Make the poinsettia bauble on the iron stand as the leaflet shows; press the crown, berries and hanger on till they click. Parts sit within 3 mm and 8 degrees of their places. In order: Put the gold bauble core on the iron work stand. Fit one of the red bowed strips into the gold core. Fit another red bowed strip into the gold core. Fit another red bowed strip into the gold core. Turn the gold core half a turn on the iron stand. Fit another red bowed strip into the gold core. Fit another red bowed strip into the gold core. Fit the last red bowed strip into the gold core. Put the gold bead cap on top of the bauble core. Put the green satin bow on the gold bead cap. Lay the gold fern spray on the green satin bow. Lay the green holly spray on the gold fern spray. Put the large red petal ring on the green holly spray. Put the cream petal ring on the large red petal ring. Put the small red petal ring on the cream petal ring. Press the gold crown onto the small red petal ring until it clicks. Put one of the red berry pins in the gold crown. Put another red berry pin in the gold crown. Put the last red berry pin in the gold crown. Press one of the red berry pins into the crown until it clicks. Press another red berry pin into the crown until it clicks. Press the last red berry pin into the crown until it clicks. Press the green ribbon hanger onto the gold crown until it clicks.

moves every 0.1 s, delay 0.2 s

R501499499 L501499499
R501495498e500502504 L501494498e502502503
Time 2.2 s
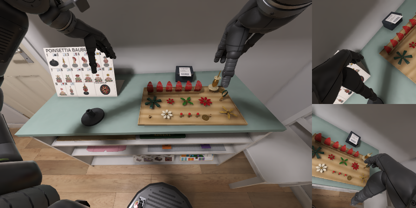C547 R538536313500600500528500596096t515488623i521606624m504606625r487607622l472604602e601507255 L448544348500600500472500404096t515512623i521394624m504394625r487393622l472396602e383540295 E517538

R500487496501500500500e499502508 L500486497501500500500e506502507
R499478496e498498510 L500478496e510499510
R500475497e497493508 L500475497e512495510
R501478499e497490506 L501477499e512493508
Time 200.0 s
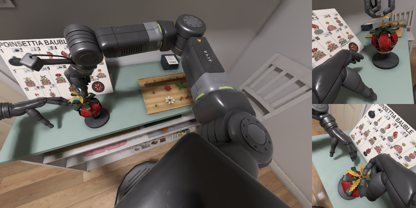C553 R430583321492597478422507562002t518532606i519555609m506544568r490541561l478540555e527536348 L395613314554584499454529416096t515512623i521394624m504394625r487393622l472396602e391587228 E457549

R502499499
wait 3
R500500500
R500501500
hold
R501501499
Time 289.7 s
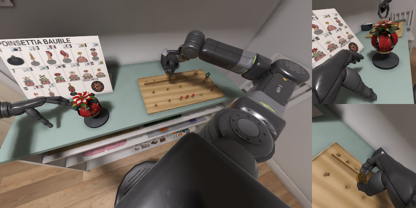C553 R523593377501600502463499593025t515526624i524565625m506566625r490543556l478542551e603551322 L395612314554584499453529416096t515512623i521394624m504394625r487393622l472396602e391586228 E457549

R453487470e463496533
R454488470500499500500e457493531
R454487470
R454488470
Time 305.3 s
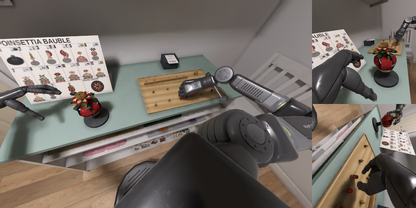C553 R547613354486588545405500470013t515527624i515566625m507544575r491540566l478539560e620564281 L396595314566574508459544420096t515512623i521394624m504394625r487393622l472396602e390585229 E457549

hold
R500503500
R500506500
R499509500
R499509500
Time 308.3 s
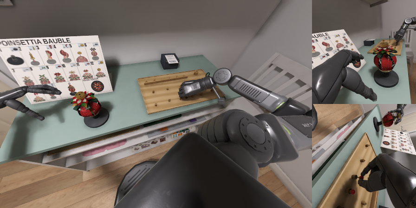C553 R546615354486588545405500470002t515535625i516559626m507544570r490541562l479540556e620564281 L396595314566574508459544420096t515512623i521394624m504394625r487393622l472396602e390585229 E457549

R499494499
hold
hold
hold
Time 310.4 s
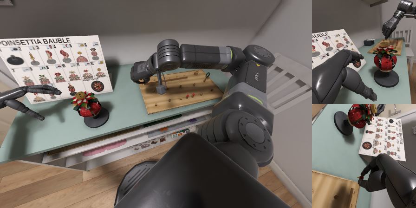C553 R485588349505588547400504503002t515535625i516559626m507544570r490541562l479540556e583548339 L396595314566574508459544420096t515512623i521394624m504394625r487393622l472396602e390585228 E457549

R448481485500507500500
R449483483500507499500
R450482481500508499500t500504499
R452482477500508500500
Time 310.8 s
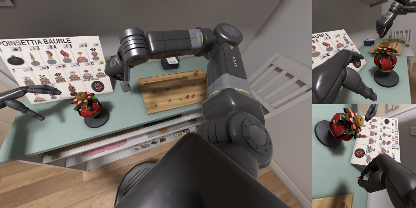C553 R466582345511588546401506512001t516535624i516559626m507544569r490541562l479540556e555539349 L396595314566574508459544420096t515512623i521394624m504394625r487393622l472396602e390584228 E457549

R455484472501508500500
R459485466501508499500
R464487461500508499500e441484479
R474490460500507500500e454484479
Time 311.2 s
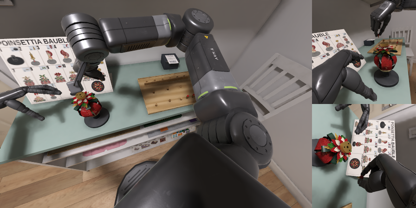C553 R443575336518588544403507525002t516535624i516559626m507544569r490541562l479540556e527531347 L396595314566574508460544420096t515512623i521394624m504394625r487393622l472396602e390584228 E457549

R485494463500506500500e464489481
R494500475500504500500t499504499i501495498
R498505487
R501505497
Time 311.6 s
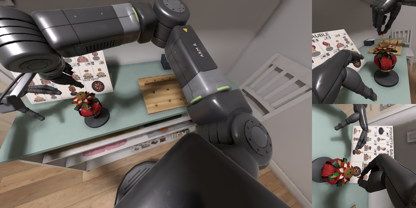C553 R432571320523588542407508535002t516535624i516559626m507544569r490541562l479540556e507525339 L396595314566574508460545420096t515512623i521394624m504394625r487393622l472396602e391584228 E457549

hold
hold
hold
hold
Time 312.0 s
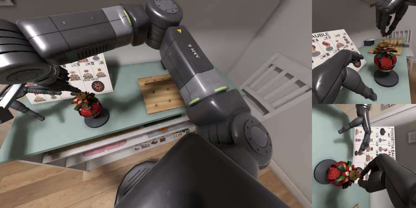C553 R431572317524588542407508536002t515534625i516558625m507544569r490541562l479540556e504526338 L396595314566574508460544420096t515512623i521394624m504394625r487393622l472396602e390584228 E457549

hold
R502499500
R503499500
hold
hold
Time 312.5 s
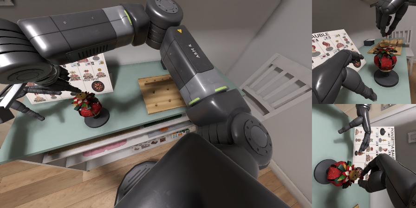C553 R431572317524588541407508536002t515534625i516558625m507544569r490541562l479540556e504526338 L396595314566574508460545420096t515512623i521394624m504394625r487393622l472396602e391584228 E457549

hold
R501495500
R501493500
R502499499501500500500
R502509499
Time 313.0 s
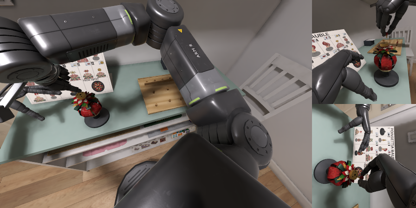C553 R432571317524588542407508536002t515534625i516558625m507544569r490541562l479540556e505526338 L396595314566574508460545420096t515512623i521394624m504394625r487393622l472396602e391584228 E457549

R502513499
R501510500
R501505500
hold
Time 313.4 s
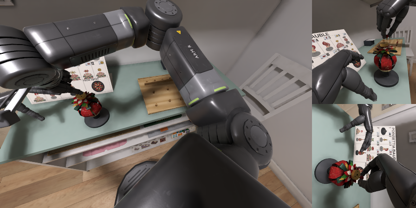C553 R432575317524587542407508536002t515534625i516558625m507544569r490541562l479540556e504527338 L396595314566574508460545420096t515512623i521394624m504394625r487393622l472396602e390584228 E457549

hold
hold
R501499499501499500500
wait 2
R502500500
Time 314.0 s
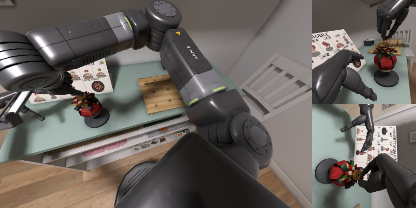C553 R432576317524587543407508536002t515534625i516558625m507544569r490541562l479540556e504528339 L396595314566574508460545420096t515512623i521394624m504394625r487393622l472396602e390584228 E457549

R502501500
R501503500
R501504500
R501505499
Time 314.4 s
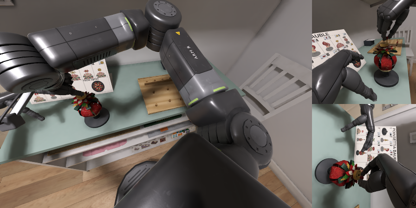C553 R432576317524587543407508535002t515534625i516558625m507544569r490541562l479540556e504528339 L396595314566574508460545420096t515512623i521394624m504394625r487393622l472396602e390584228 E457549

hold
hold
hold
Rt500504499i500497499
